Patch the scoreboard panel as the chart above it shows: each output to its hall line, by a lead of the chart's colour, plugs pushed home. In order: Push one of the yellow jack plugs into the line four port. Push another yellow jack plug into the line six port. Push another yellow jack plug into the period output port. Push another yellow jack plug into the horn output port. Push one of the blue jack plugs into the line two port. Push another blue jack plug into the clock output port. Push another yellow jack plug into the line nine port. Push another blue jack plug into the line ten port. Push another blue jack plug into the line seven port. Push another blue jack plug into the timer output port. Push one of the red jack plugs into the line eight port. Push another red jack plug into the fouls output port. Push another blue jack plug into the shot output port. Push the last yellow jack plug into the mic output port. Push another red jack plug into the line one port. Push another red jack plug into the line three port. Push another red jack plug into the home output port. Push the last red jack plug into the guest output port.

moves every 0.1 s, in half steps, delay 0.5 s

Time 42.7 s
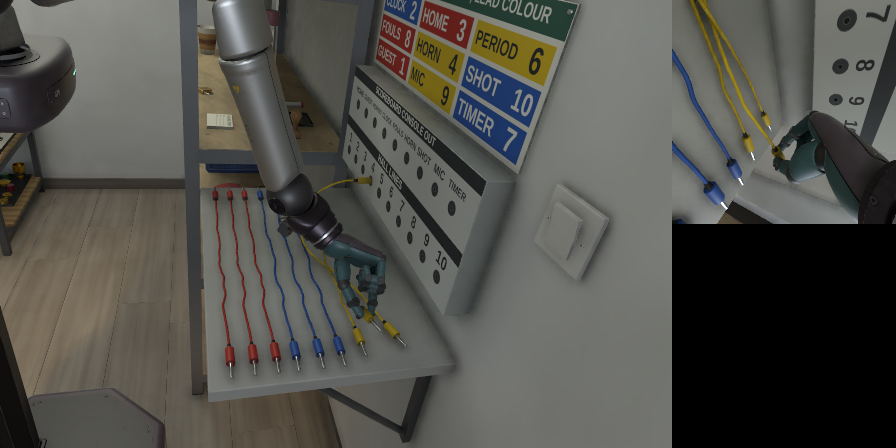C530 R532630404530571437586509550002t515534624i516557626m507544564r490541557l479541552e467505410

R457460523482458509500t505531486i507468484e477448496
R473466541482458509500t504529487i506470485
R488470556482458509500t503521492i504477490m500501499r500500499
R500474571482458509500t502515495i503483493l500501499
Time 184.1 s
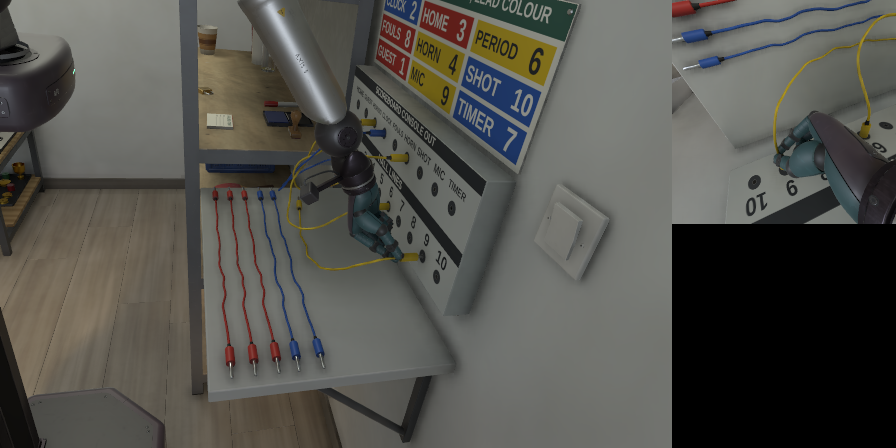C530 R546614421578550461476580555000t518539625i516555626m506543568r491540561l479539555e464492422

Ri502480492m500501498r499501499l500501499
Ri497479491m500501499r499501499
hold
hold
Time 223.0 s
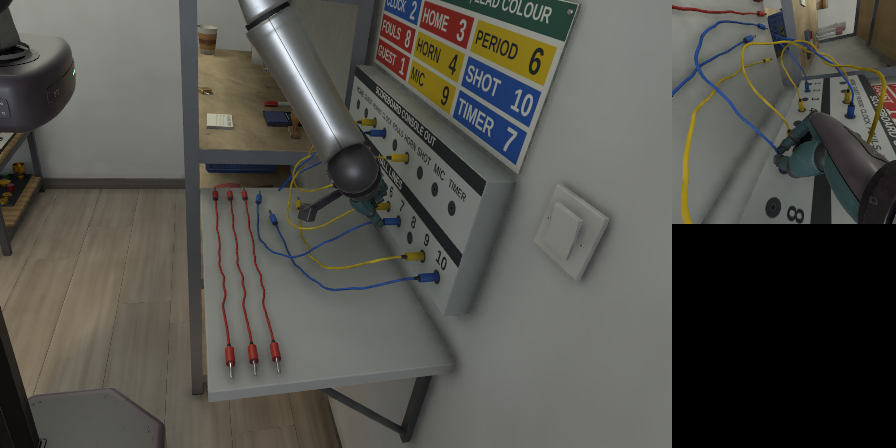C530 R539613450560577522468498595000t516538625i517553626m506543570r490540562l479539556e467502421

Rt497516495i502483494
Rt497517494i502482493r500501499l500500499
Rt497518493i502481492m500500499r500501499
R517504504t495519493i498479491
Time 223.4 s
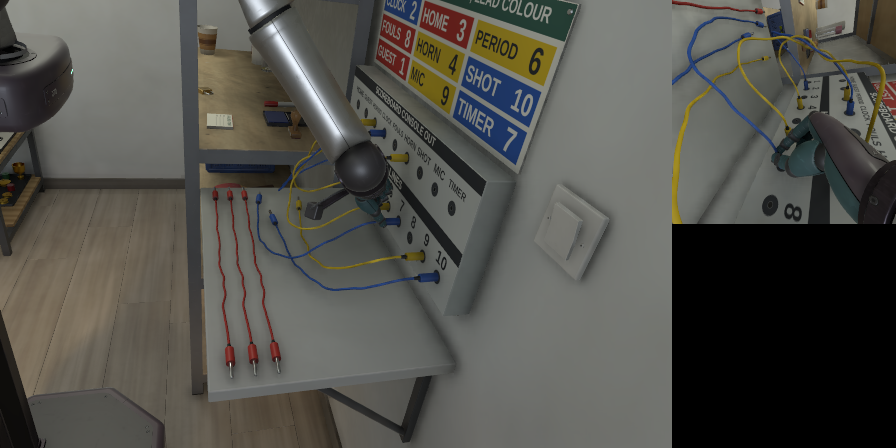C530 R541612450559578522468498595000t520538625i518554626m506544567r490541559l479541554e468503422

Rt495520493i499478491m500500498r499501498l500501499
hold
hold
hold
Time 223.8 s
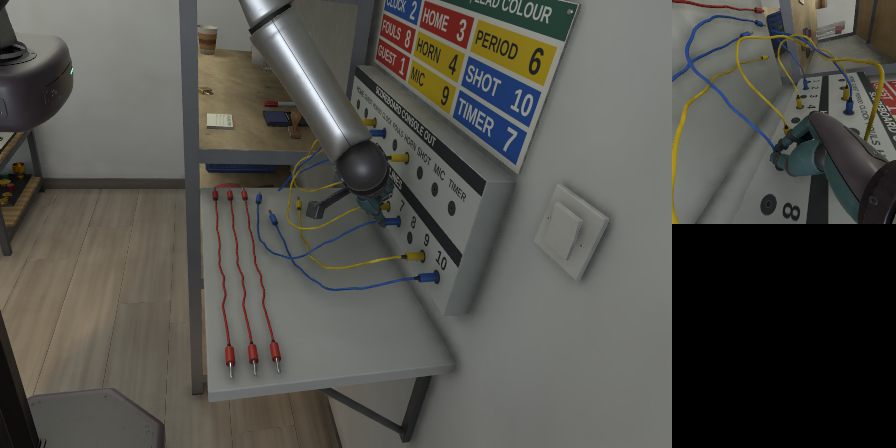C530 R542612450559578522468498595000t523539625i521554627m506544565r490542558l478541553e468503422

R513500501t497519493i503482493
R502498499t497508496i502493497m500499504r501498502l500500501
R485494495t496495498i499507499m500500507r501498506l501498505
R465490488t495489499i497512499m500501508r500498508l501497507
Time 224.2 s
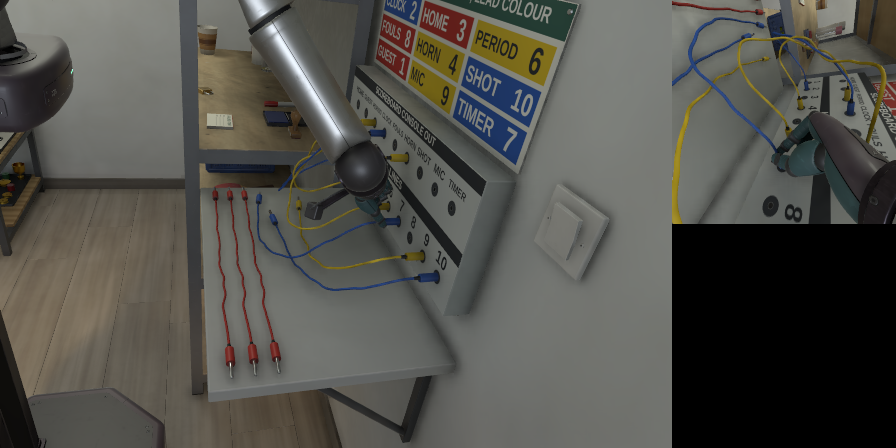C530 R541613450559578522467498595000t519537625i516553626m506544563r490543556l478542552e468503422

R445478474501502502500t496489500i498513499m500500506
R429472457502502506500i498509500m500500502r500500504l500499503
R426470437503504514500t499498500i498503500m500500502
R426474420505506519500i499500500m500500502e482460460
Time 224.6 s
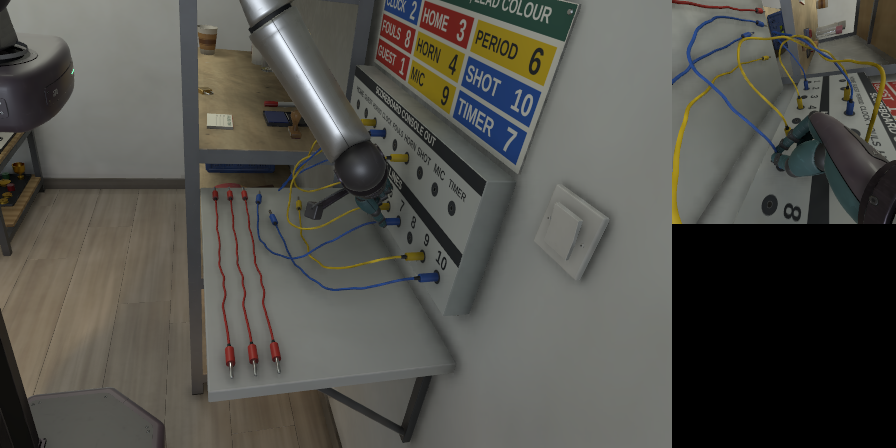C530 R541612450560577522468498595000t519537624i518555626m506544567r490541559l478541553e468502422

R426478415506510526500e482466460
R425480424507512529500e482468464
R425478456509514535500
R424472491510516537500
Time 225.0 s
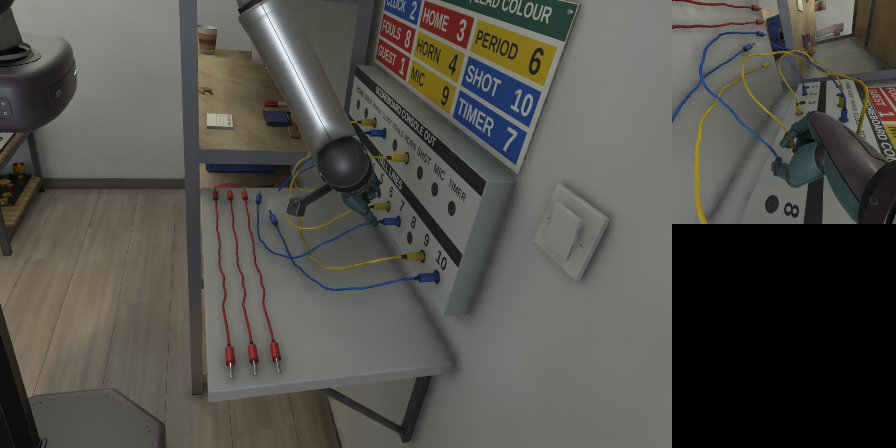C530 R531609444558578522469497595014t515527624i515567625m507544573r490540566l478539559e465494418

R424466532511518539500
R424460564512522541500
R427462582512524542500
R428468590512524542500
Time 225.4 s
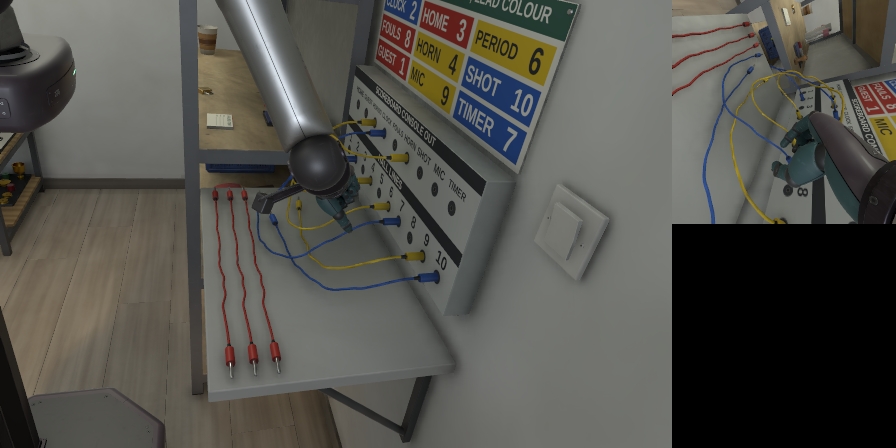C530 R518605431546586522477488597013t515527624i515567625m507544574r490540566l478539559e462488412

R432476595513526540500
R435486596513528538500
R439494597514530535500
R441500596514532535500
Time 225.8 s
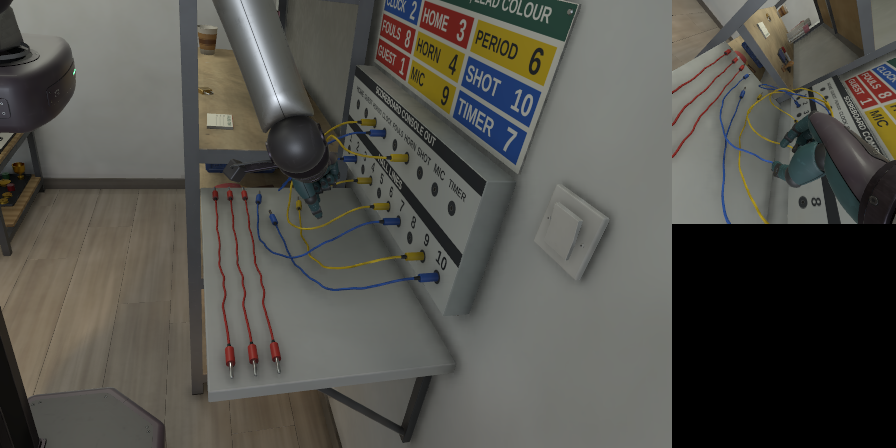C530 R505600439528593523492478597013t515527624i515567625m507544574r490540566l478539559e458480417

R447508596513534534500
R451516594512534532500
R456526590512536530500
R460532591512536530500
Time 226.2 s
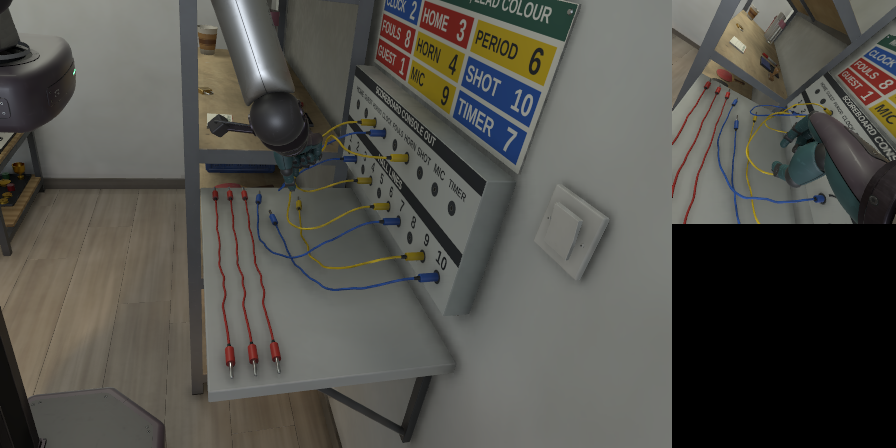C530 R494597456511596527514471595013t515527624i515567625m507544574r490540566l478539559e455475423

R463536587511538528500
R465540587511538528500
R469542581510540526500
R474546577508540525500
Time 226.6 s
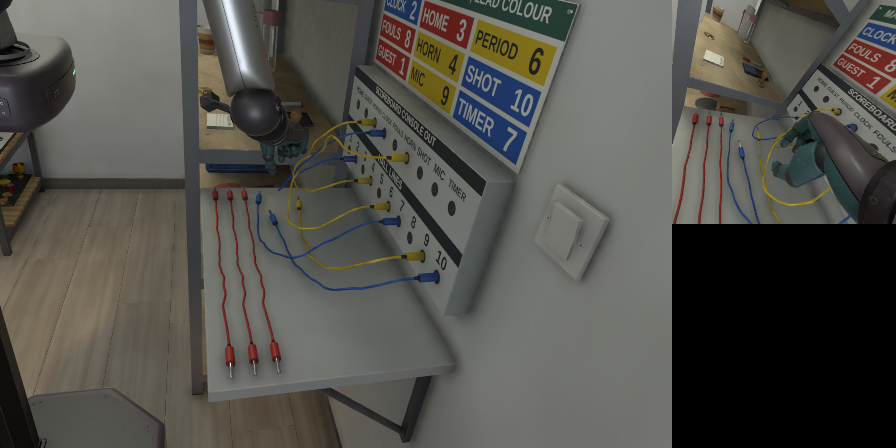C530 R484600474497594534541470586013t515527624i515567625m507544574r490540566l478539559e455475428

R479550573507542523500
R482552569506542521500
R484554569506544521500
R485554566506544521500
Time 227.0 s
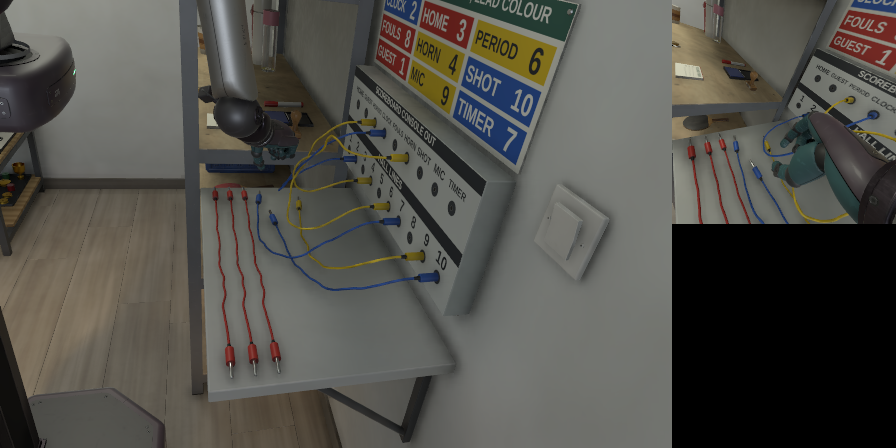C530 R479606487491591541561473574013t515527624i515567625m507544574r490540566l478539559e459481433

R486556563506544521500
R487560559508544520500
R490566551506544521500
R491572542506542521500
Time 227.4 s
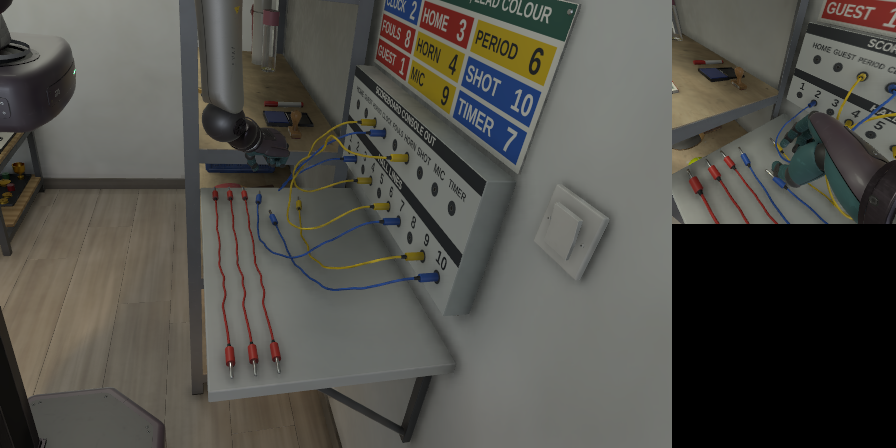C530 R476615500489588547580480556013t515527624i515567625m507544574r490540566l478539559e462490442

R493572531505540519500
R493568520504534516500
R495554510503528512500
R498540505501518508500
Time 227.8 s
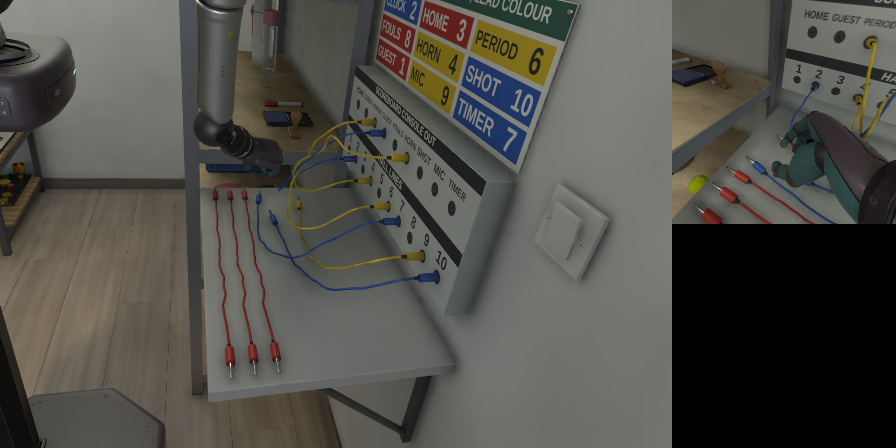C530 R474625511491585553594489533013t515527624i515567625m507544574r490540566l478539559e463501452

R498522501501510504500
hold
R497502499500502500500
R499498498
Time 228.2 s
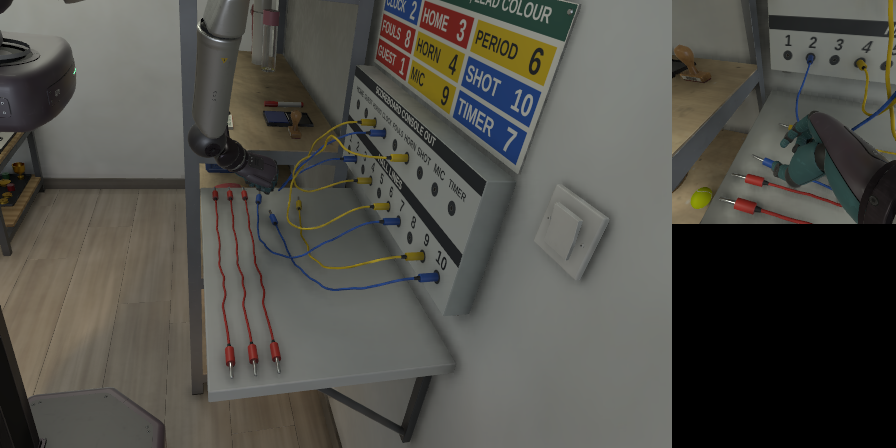C530 R474636516494582556599499513013t515527624i515567625m507544574r490540566l478539559e463513458

hold
hold
hold
hold
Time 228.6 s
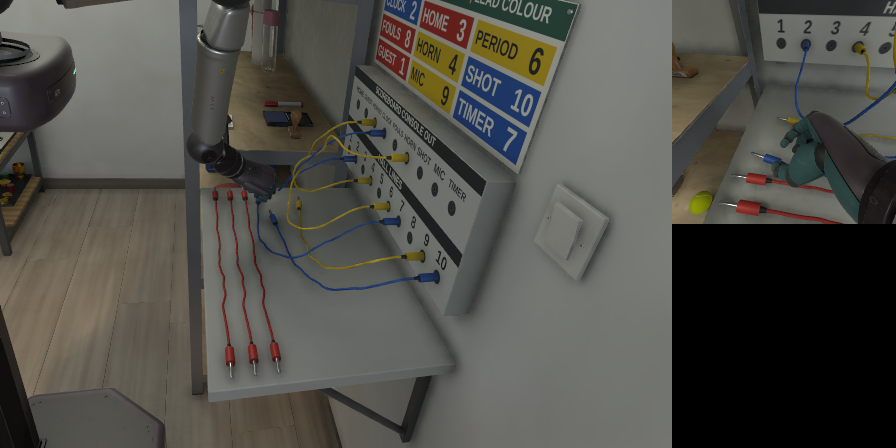C530 R474640516495582557600500508013t515527624i515567625m507544574r490540566l478539559e463516459

R499498496
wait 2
R499510503
R499522509
R497534514500502500500
R497536514
R497532510
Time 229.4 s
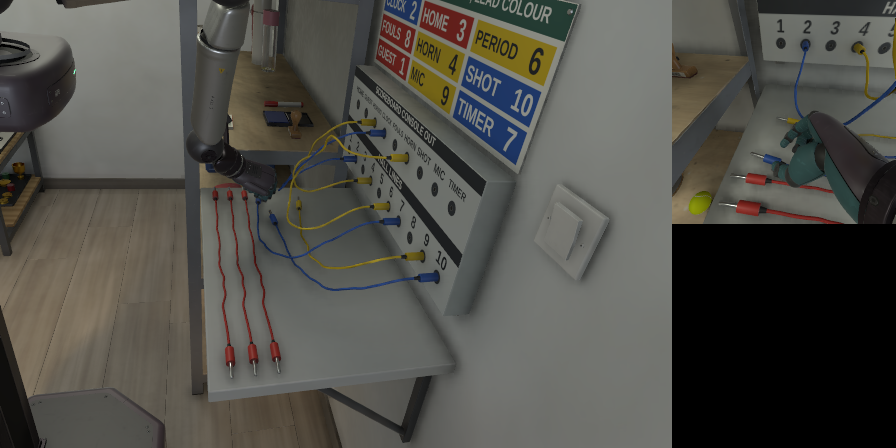C530 R474639516495582557600501508013t515527624i515567625m507544574r490540566l478539559e463515459

R500524504
hold
hold
hold
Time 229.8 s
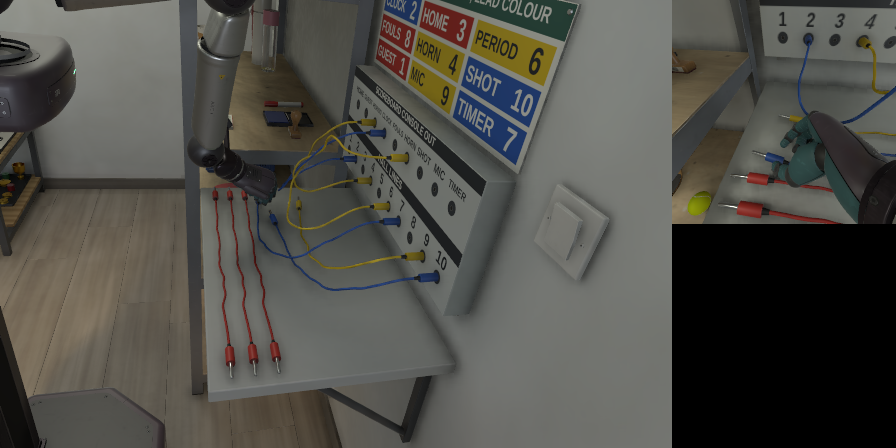C530 R474644518495582557600501508013t515527624i515567625m507544574r490540566l478539559e462520461

Rt501504499i501495499m500500499
Rt501511497i502489497m500500497r500500497l501501498
R497502499t502520494i503481494
Rt502527489i504474489m500500497r500500497l501500497
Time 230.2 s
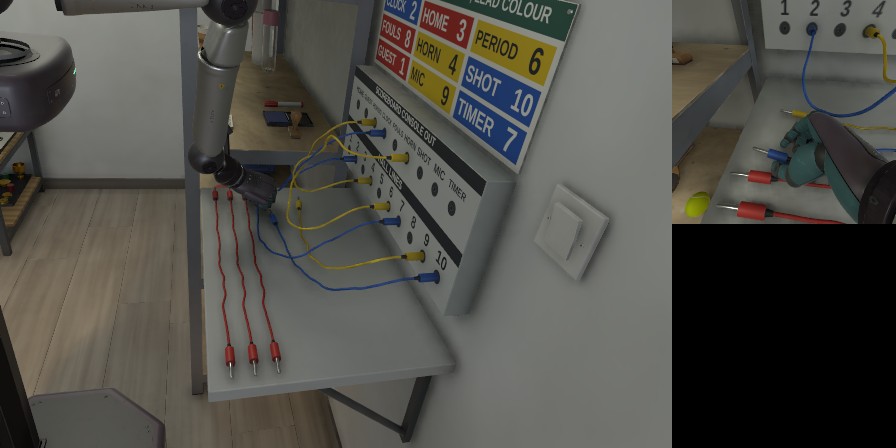C530 R474647519495582557600501507013t515527624i515567625m507544574r490540566l478539559e462523462

Rt501518494i502483493m500500497r500500497l500500498
R499500496t501513496i501488496m500500497l500500498
Rt501510497i501491497m500500497r500500497l500501498
R499502496t501513496i502488496m500500497r500500497l501501498
Rt502517494i503484494m500500497l500501498
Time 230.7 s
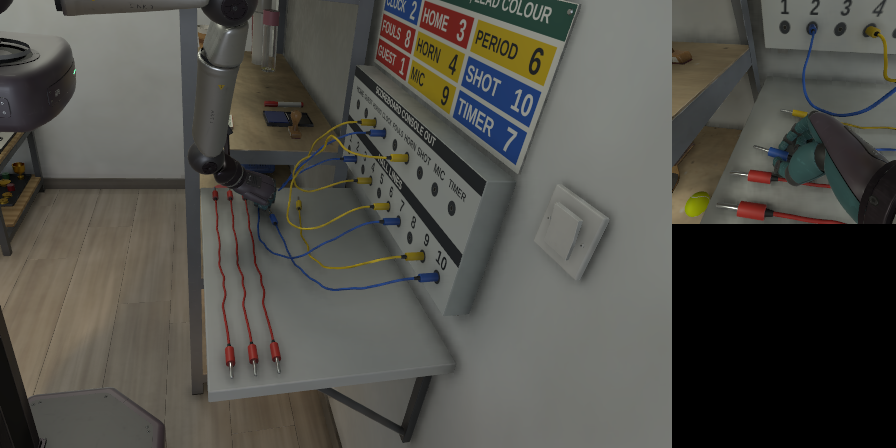C530 R474648519495582557600501507001t516535622i517559623m507544572r490540563l479540557e462524462

Rt502520492i503481492m500500497r500501497l500501498
Rt502523491i503478490m500500497l500500498
Rt503525489i504476488l500501498
Rm500501498r499501499
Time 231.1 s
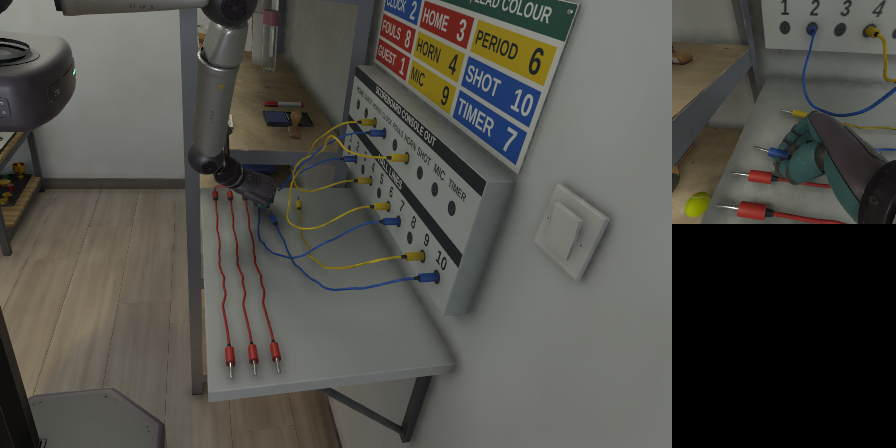C530 R474647519496582557600500507001t516535623i516559624m507544568r490540560l479540554e462524462

Rt503528488i502474487
Rr499502499
hold
hold
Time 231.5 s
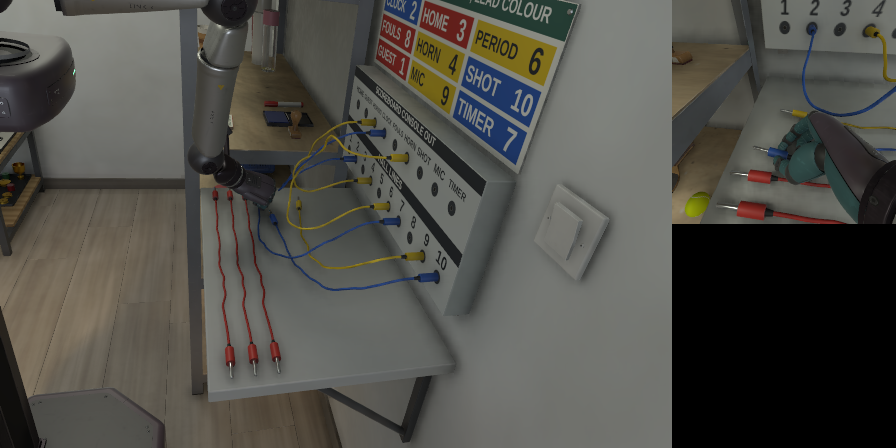C530 R474648519496582557600500507000t516535623i519558624m507544564r491541557l479541552e462524462

R494488496
R491470493501502502500
R480446488500504504500
R469426480499506509500t503520492i503479491
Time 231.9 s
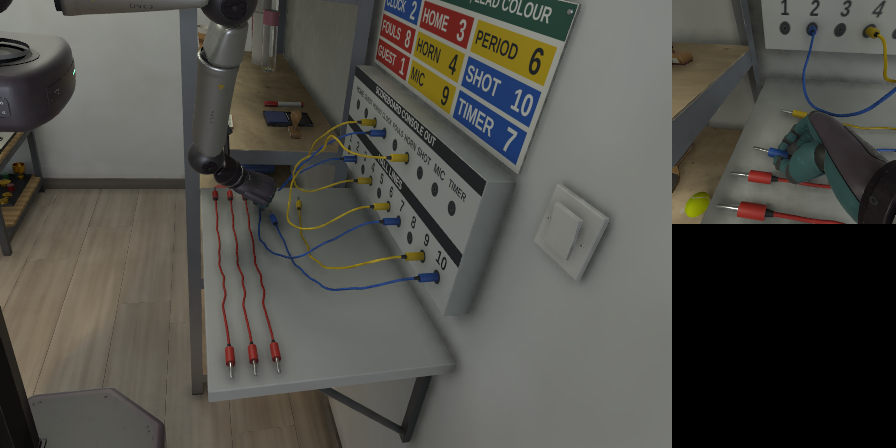C530 R474647519496582557600500507001t516536623i517558624m507545563r490543556l478542551e462523462

R453412467499510513500t502512496i501486495m500500499r500501499
R444406455498516518500t502509497i501489496
R447410437498520522500t503513495i502486494
R458420420497522525500t503517493i503483493m500500501
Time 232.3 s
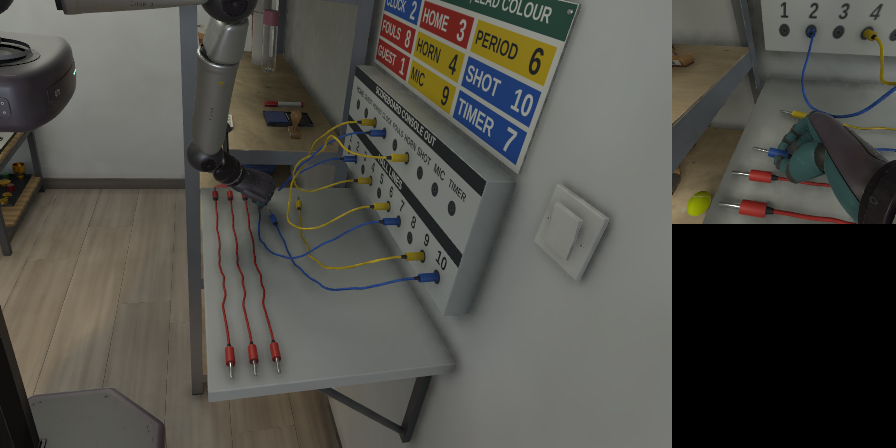C530 R472642518495582557600502506000t515537623i517558624m507545563r490543556l478542551e462520461

R477438402498524527500t503521492i503480491
R496454386498526527500t503524490i503477490
R515470374499528526500t504527488i505475488
R529480366501528525500t504528487i505473486
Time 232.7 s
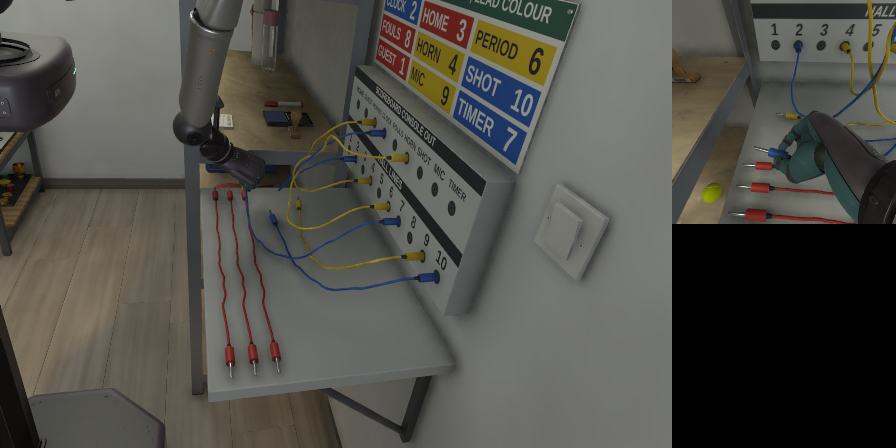C530 R464629512492582557599511498001t516535623i517558624m507545562r490544555l478542551e461504458

R539482364503528525500t503521491i503480491
R546480366502528523500t502513495i502488495m500500499
R552476370502530521500t502510496i501490496
R557472372503530518500
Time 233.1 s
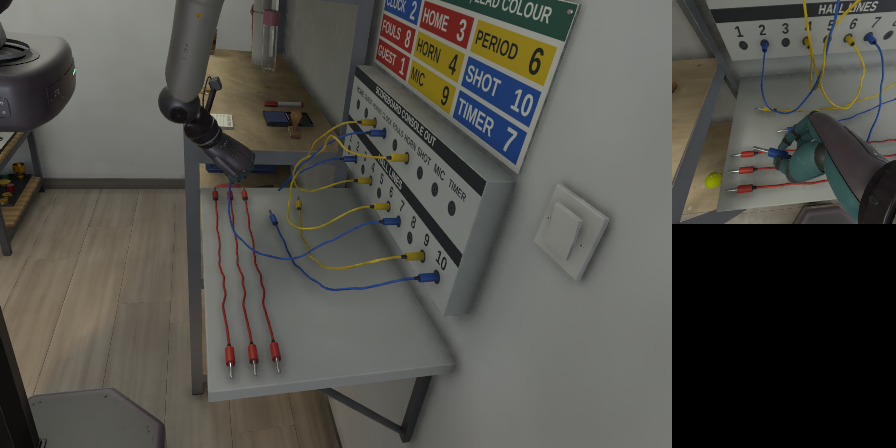C530 R463620492488581557594527481001t516536623i516558624m507545563r490544555l478542551e462491444

R563466376505532517500
R569462379504532516500t502513496i502488496m500500501
R573458384505534513500
R575456389505534513500
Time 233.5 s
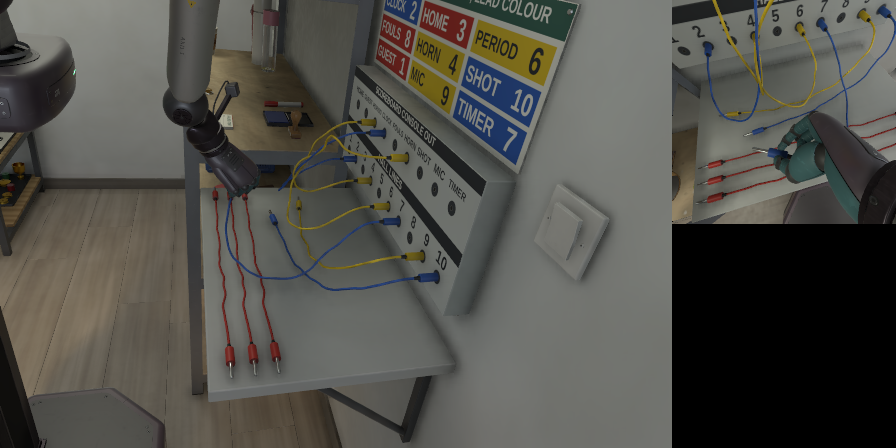C530 R470617472487579560587538468001t516535623i516558624m507545562r490544555l478542551e461484422

R579452394506536510500
R581450395506536510500
R583448399507536508500
R584446403507538506500
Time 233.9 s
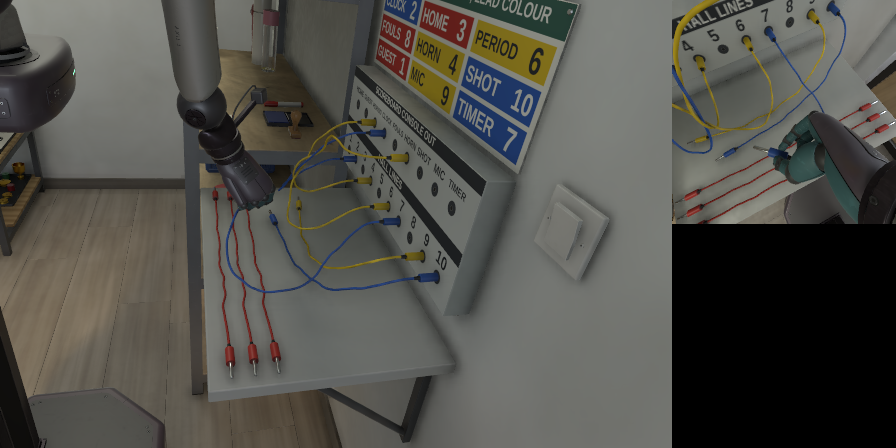C530 R481611452492576564575547454001t516535623i516559624m507545562r490544555l478542551e453476404

R587442408508540503500
R589440414509542501500
R590440418509542501500
R592442421508540499500
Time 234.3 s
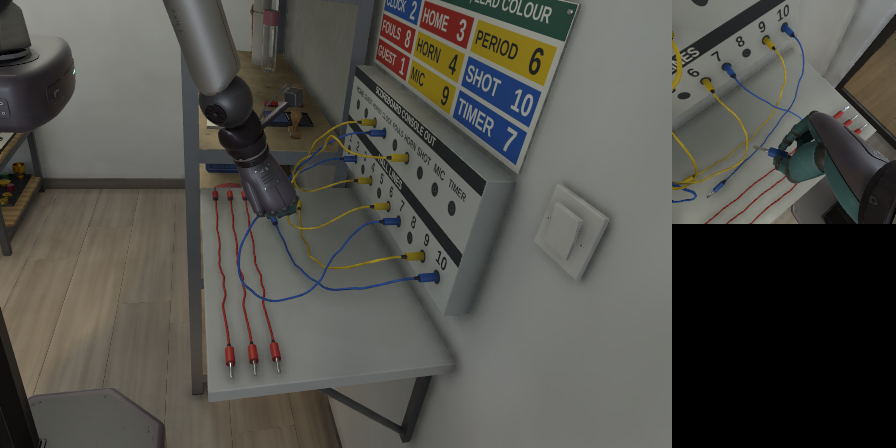C530 R495603435501573568561553442001t516536623i516559624m507545563r490544555l478542551e446471396

R594446433508538499500
R597454445508536499500
R599464463506532498500
R599472479506528498500
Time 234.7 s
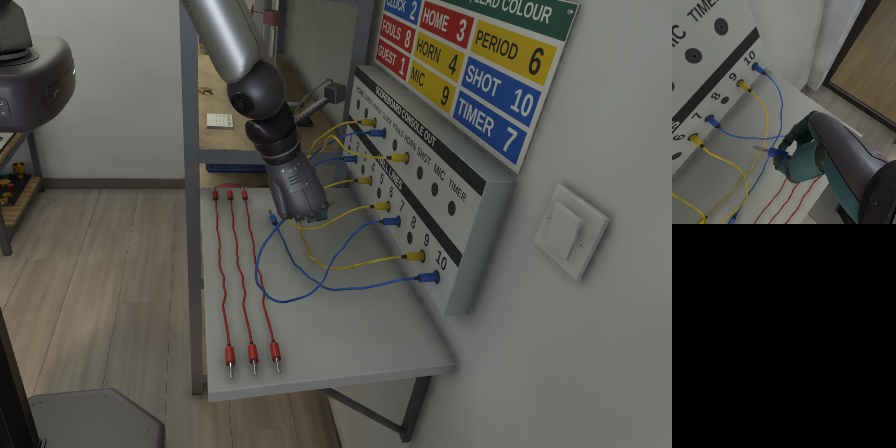C530 R511593419516570570545558432001t516536623i516559624m507545563r490544555l478542551e442467395

R593480490503524497500
R581484494503520497500t501511496i502487495
R561488498503516497500
R542492498
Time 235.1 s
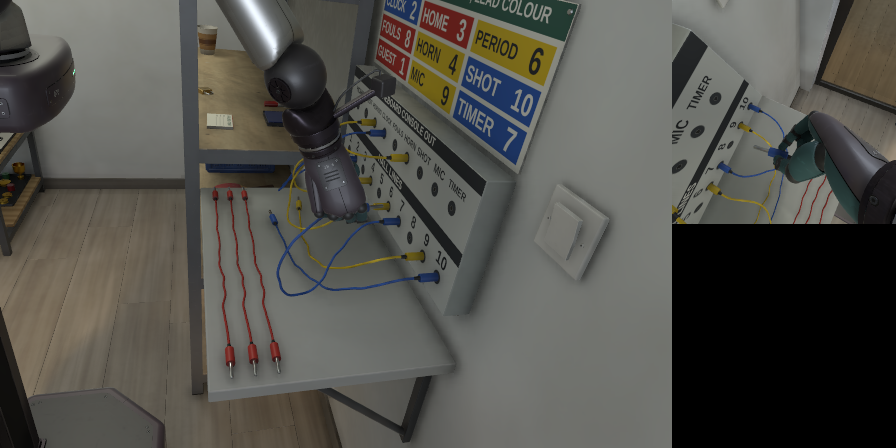C530 R528585409531567568530561426001t516536623i516559624m507545563r490544555l478542551e445467399

R522496500501506497500
hold
R500498500
hold
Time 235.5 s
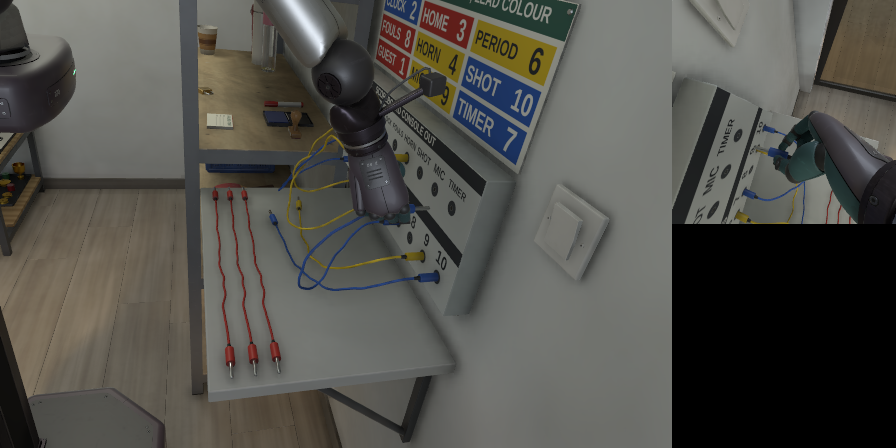C530 R544582408541564565521562425001t516535623i516559624m507545563r490544555l478542551e451472406

hold
hold
hold
R496498501
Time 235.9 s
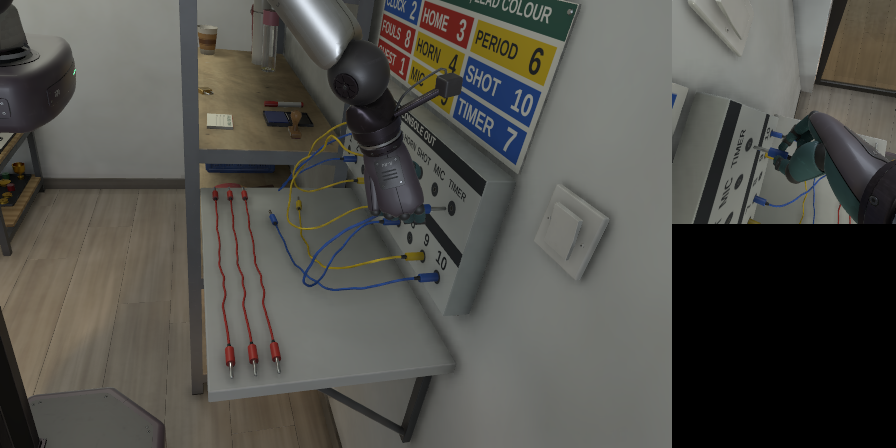C530 R546582407543564564520562424001t516535623i516559624m507545563r490544555l478542551e452473407

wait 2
R501498502501502502500
R505498502
R512498504
R517498504e510512503
R515498505e510512503
R510498505e508510503
R505498502e506506504
Re503504503
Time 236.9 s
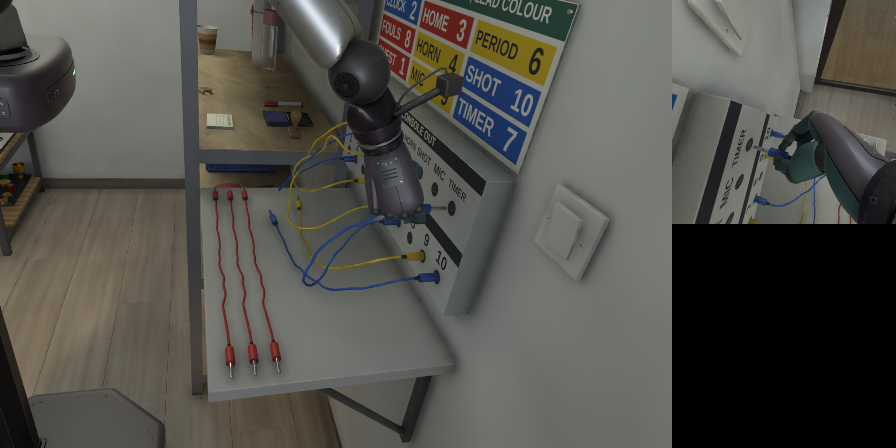C530 R547582408542564564519563424001t516535623i516559624m507545563r490544555l478542551e452473408

hold
hold
hold
R504498500
